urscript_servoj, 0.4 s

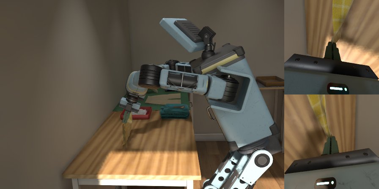R joints 117 50 -98 107 70 -72 -28, 566 -241 951, 39 1 -92, 92 -1 39, 2. L joints 129 12 -113 92 82 -66 -7, 562 19 950, 36 0 -93, -93 0 -36, 2. Torso joints 432. Base. Camera 263 1467 1430, 13 -97 -22, -99 -12 -6
servoj([2.0359, 0.8639, -1.7031, 1.8687, 1.2288, -1.2528, -0.4863]) # right
rq_move(250) # right
servoj([2.2446, 0.2080, -1.9677, 1.5996, 1.4358, -1.1527, -0.1286]) # left
rq_move(250) # left
set_torso([0.432])
set_base([0.000, 0.000, 0.0000])

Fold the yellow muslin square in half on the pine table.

servoj([1.9997, 0.9021, -1.7228, 1.9452, 1.1342, -1.2155, -0.4184]) # right
rq_move(248) # right
servoj([2.2422, 0.2108, -2.0146, 1.6851, 1.3428, -1.1163, -0.0086]) # left
rq_move(247) # left
